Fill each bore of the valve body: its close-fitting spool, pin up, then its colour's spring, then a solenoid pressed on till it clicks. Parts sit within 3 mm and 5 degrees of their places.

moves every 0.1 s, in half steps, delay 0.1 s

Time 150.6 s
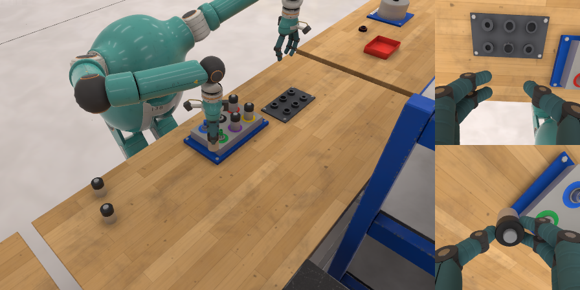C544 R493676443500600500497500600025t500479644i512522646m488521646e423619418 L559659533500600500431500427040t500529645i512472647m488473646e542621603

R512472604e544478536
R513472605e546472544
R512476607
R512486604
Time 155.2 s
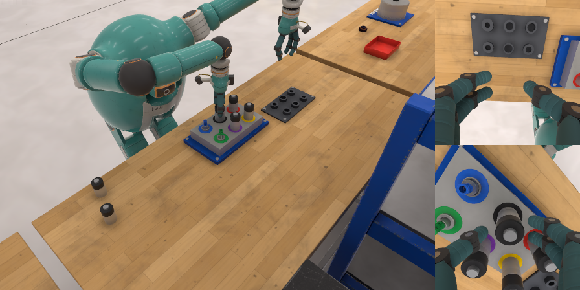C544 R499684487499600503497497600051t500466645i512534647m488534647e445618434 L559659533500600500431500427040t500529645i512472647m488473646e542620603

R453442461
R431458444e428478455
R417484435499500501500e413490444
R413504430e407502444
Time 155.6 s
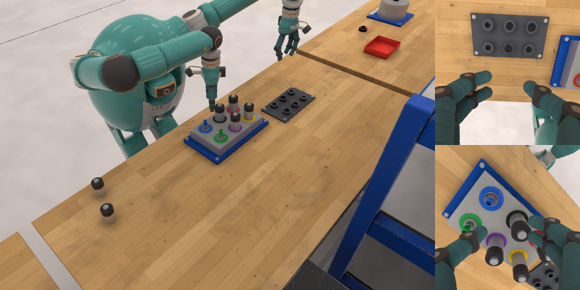C544 R489673479500600503497497600052t500465645i512534647m488534647e434613427 L559659533500600500431500427040t500529645i512472647m488473646e542620604

R413512430e401510447
R413514430e397514454
R412516432499500501500e390514461
R412516432497500500500e384516469
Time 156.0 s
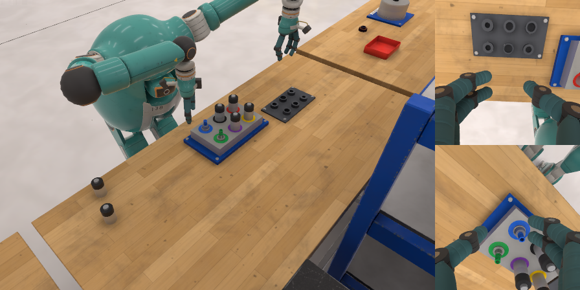C544 R471675465500600503497497600052t500465645i512534647m488534647e413614416 L559659533500600500431500427040t500529645i512472647m488473646e542621603

R413516430e382520479
R415514432e377520488
R415514432e378520501
R413516430499500501500e376520514
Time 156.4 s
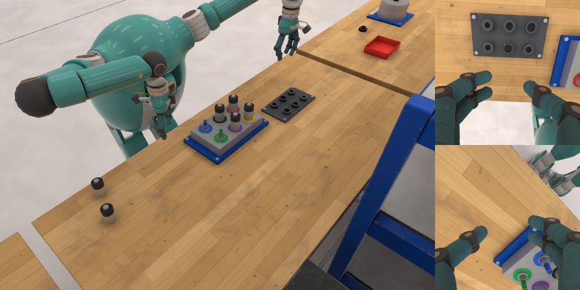C544 R451678450500600502497498600052t500465645i512534647m488534647e387618411 L559659533500600500431500427040t500529645i512472647m488473646e542620604

R413516430
R415514432
R415514432497500500500
R413516430
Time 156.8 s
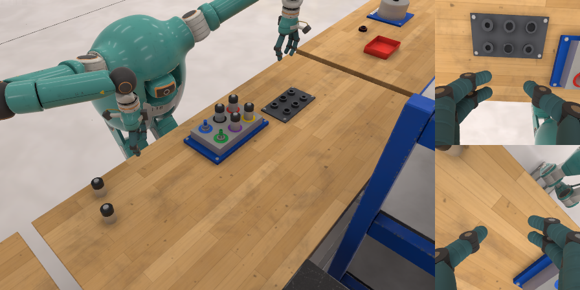C544 R433681435500600502497498600052t500465645i512534647m488534647e360623416 L559659533500600500431500427040t500529645i512472647m488473646e542621603

R415514432
R415514432
R420514435
R438512448
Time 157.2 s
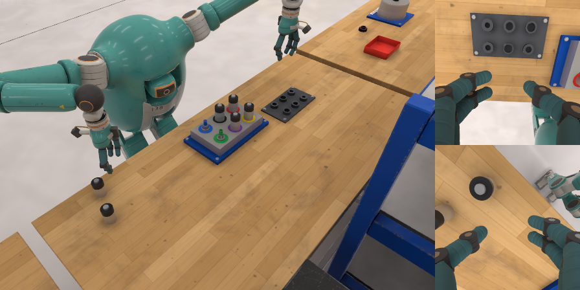C544 R413685420501600501497499600052t500465645i512534647m488534647e339626429 L559659533500600500431500427040t500529645i512472647m488473646e542621603

R456508464
R478502482497500500500
R495500494
hold
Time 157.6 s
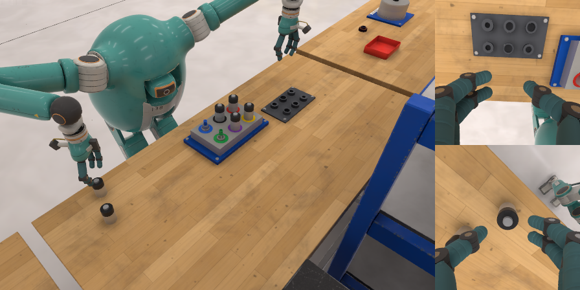C544 R403686412500600500497500600052t500465645i512534647m488534647e332626436 L559659533500600500431500427040t500529645i512472647m488473646e542621603

hold
hold
hold
R503520500t500504501i500495500m500495500
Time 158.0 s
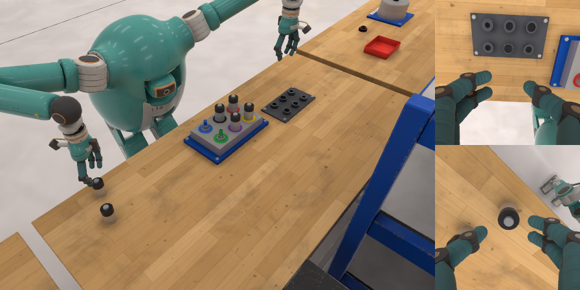C544 R403686412500600500497500600052t500465645i512534647m488534647e332626436 L559659533500600500431500427040t500529645i512472647m488473646e542621603

R504540499
R503546500t500505500i500495500m500495500
R501542501t500510498i500492499m500492499
R500532500t500502500i500499500m500499500
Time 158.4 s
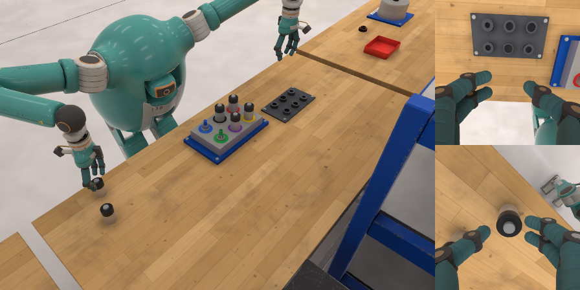C544 R404694411500600500497500600042t500470646i512529647m488529647e333626435 L559659533500600500431500427040t500529645i512472647m488473646e542621603

R500518500t500499500
R500508500i500502500m500502500
hold
hold
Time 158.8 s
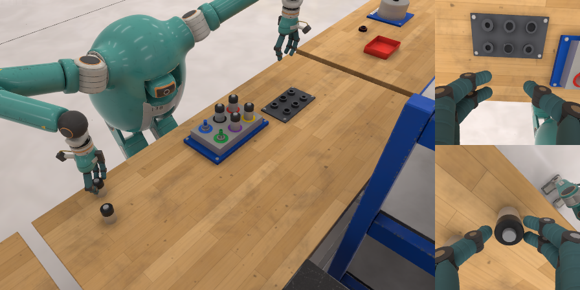C544 R404698411500600500497500600040t500471645i512528647m488528647e334626434 L559659533500600500431500427040t500529645i512472647m488473646e542621603

hold
Rt500505500i500495500m500495500
hold
Ri500495500m500495500
Rt500504500i500501500m500495500
Rt500499500i500501500m500495500
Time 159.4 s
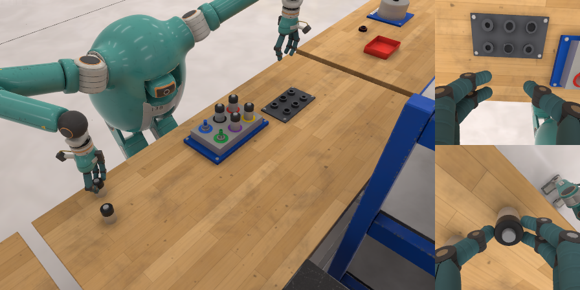C544 R404698411500600500497500600031t500475645i512524647m488523646e334626434 L559659533500600500431500427040t500529645i512472647m488473646e542621603

Rt500501500i500499500m500499500
Rt500515495i500487497m500489497
Rt500527488i500478492m500481492
R504496504t500525489i500481493m500482493
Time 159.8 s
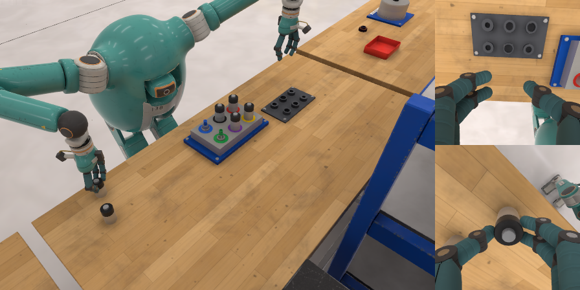C544 R404698411500600500497500600027t500478645i512523647m488521647e334626434 L559659533500600500431500427040t500529645i512472647m488473646e542621603

R515486513t500527488i500478492m500479492
R537478528t500526488
R562472546
R579472558t500530485i500475490m500477490
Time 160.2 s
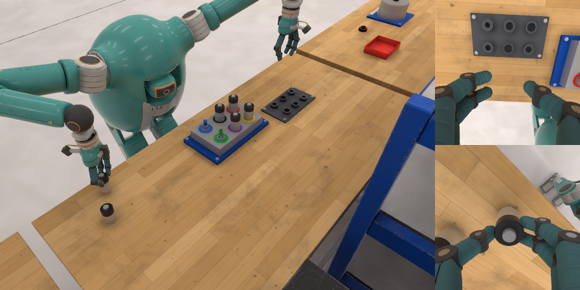C544 R409695416500600500497500600026t500478645i512523646m488520646e336626432 L559659533500600500431500427040t500529645i512472647m488473646e542621603

R585472565501500501500t500533482i500473488m500474488
R587472567t500536479i500470486m500471486e591490440
R587472567t500535480e601482447
R587470567
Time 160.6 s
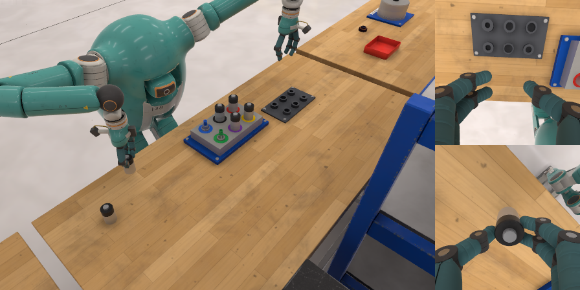C544 R428688430500600500497500600025t500479644i512523646m488520646e352625420 L559659533500600500431500427040t500529645i512472647m488473646e542621603

R585472568
R587472567
R587472567e624474489
R588472566e619472499
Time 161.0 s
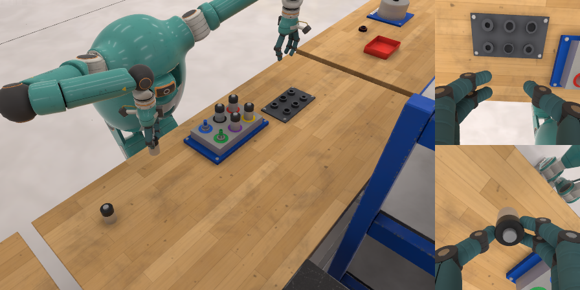C544 R447682444500600500497500600025t500479644i512523646m488520646e377621411 L559659533500600500431500427040t500529645i512472647m488473646e542620603

R587470567e620474511
R587470567e615474521
R587472567e612478530
R588474566e608478539
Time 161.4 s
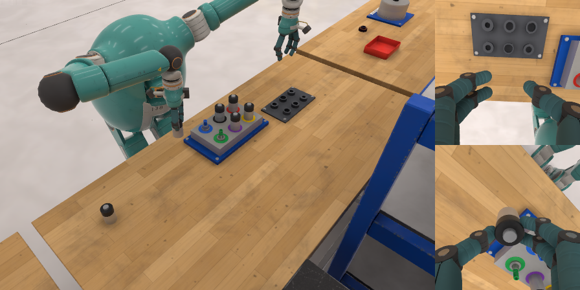C544 R466676459500600500497500600025t500479644i512523646m488520646e404615413 L559659533500600500431500427040t500529645i512472647m488473646e542621603

R585478565
R573484555
R552498542
R530502524
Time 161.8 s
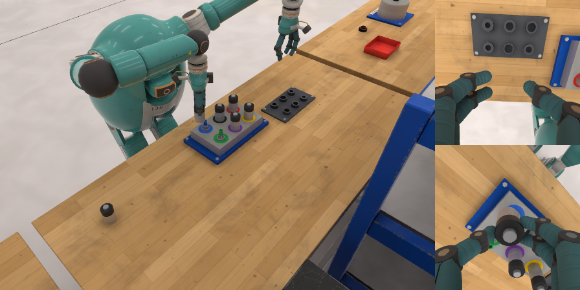C544 R483672471499600500497500600025t500479644i512523646m488520646e425612422 L559659533500600500431500427040t500529645i512472647m488473646e542620603

R514502509
hold
hold
hold
R499508499503500500500
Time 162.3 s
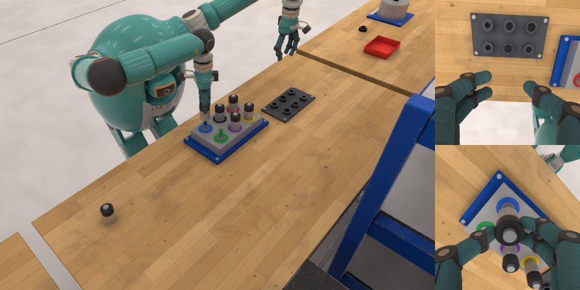C544 R486673474500600500497500600025t500479644i512523646m488520646e430613424 L559659533500600500431500427040t500529645i512472646m488473646e542620603

R499518499506500500500
R500530497
R499536499e502516493
R500534500e504508499
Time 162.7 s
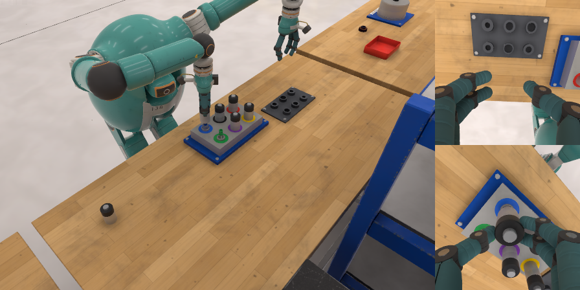C544 R486677473500600503497497600025t500479644i512523646m488520646e430615423 L559659533500600500431500427040t500529645i512472647m488473646e542620603

R500530500
R500522500
R500518500
R500514500
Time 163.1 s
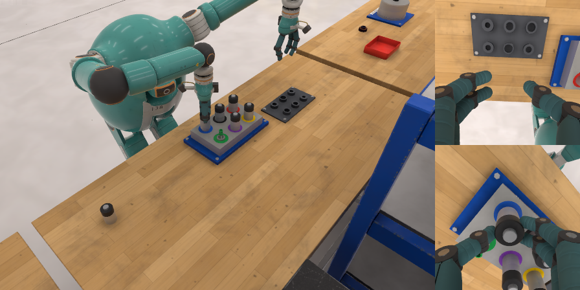C544 R486683473500600502497498600025t500479644i512523646m488520646e431618422 L559659533500600500431500427040t500529645i512472647m488473646e542620604

R499514501
R499514501
R500522500
R500526500
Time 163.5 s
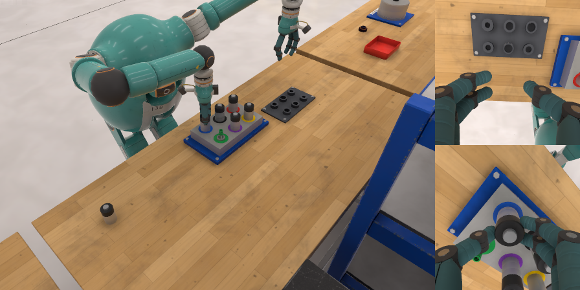C544 R486685473501600502497498600025t500479644i512523646m488520646e431619422 L559659533500600500431500427040t500529645i512472647m488473646e542620604

R500528500
R499528499
R499528499
hold
hold
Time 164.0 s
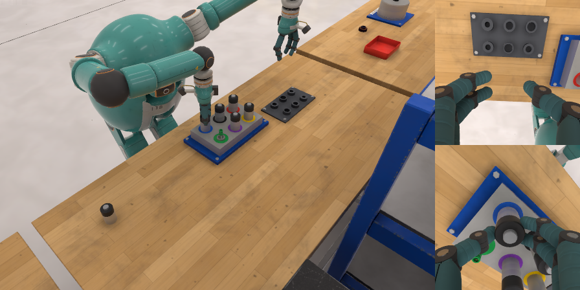C544 R486686473501600502497498600025t500480643i512523645m488520645e431619422 L559659533500600500431500427040t500529645i512472647m488473646e542620603

R500516500
R500506500
R500500500
R500496500
R500496500
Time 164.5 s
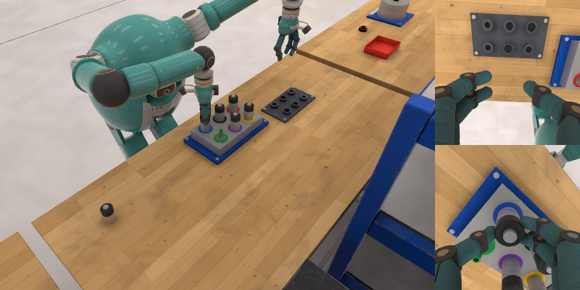C544 R486685473500600503497497600025t500480643i512523645m488520645e431619422 L559659533500600500431500427040t500529645i512472647m488473646e542621603

R500496500
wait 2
R500498500t500519492i500484495m500485495
R500500500t500500499i500499500m500499500
Rt500499500i500501500m500501500
Rt500498500i500502500m500502500
R499502499t500498500i500503500m500503500
Rt500492501i500508500m500509500
Rt500490501i500510500m500512500
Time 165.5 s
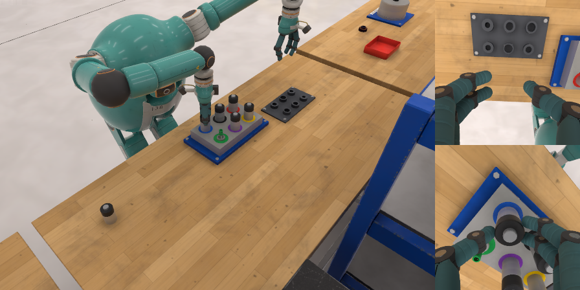C544 R486685473500600502497498600032t500476644i512526646m488524646e431619422 L559659533500600500431500427040t500529645i512472647m488473646e542620604

R500498500i500506500m500509500
R500484500t500495501m500504501
R499464499e490478504
R489444485e475470499
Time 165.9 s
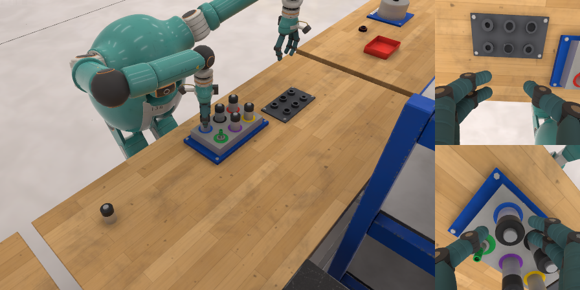C544 R486684473500600502497498600050t500466645i512534646m488534646e431619422 L559659533500600500431500427040t500529645i512472647m488473646e542620603

R477430469e458468493
R458444446e434482476
R443472427e419500466
R436496420e408510463
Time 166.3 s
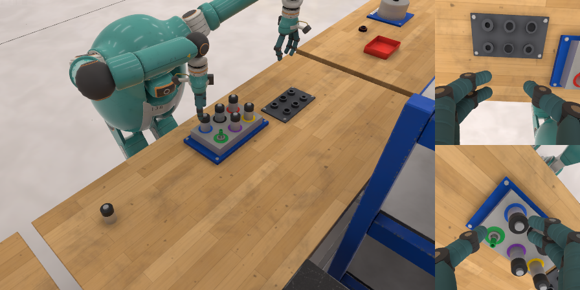C544 R481672467500600502497498600052t500465645i512534646m488534647e422613420 L559659533500600500431500427040t500529645i512472647m488473646e542620603

R435510418499500501500e408514468
R435516418e406520473
R435516418e405522480
R436520420e406522487
